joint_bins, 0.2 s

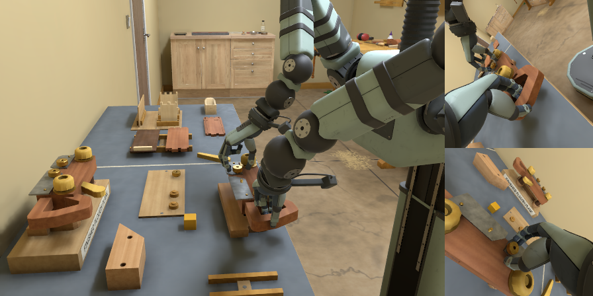R joints 144 -1 43 130 48 10 37, 431 -83 965, 0 -1 -100, 98 -19 0, 35, tips 12 15 104, 20 63 105, 6 63 105, -8 34 55. L joints 131 34 29 114 9 -30 -101, 419 118 936, 0 1 -100, 9 100 1, 18, tips 13 -24 105, 20 -56 105, 6 -53 105, -8 -36 47. Torso joints 725. Base. Camera 675 746 1357, -22 -90 -37, -97 24 0

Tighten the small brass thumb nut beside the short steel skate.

127 165 112 136 85 150 26 110 128 128 128 128 128 128 128 128 128 128 128 128 128 128 128 128 128 128 128 10 128 128 128 128 128 128 128 128 128 128 128 128 128 128 128 128
